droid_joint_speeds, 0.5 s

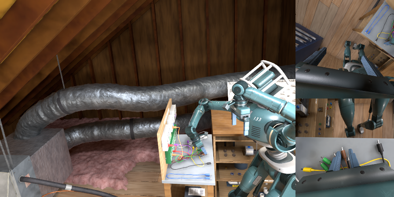R joints 84 51 -104 103 106 -88 -125, 350 -231 33, -46 6 -88, 10 99 1, 25. L joints 160 48 -118 98 -43 111 -132, 331 250 448, 0 0 -100, 0 -100 0, 110. Torso joints 377. Base. Camera 886 1316 1038, -10 -94 -32, -98 14 -11

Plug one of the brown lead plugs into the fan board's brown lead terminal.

[-0.05, -0.03, -0.02, -0.03, -0.05, 0.03, -0.06, 0.77, 0.00, 0.00, 0.00, 0.00, 0.00, 0.00, 0.00, 0.00, 0.000, 0.000, 0.000, 0.000]
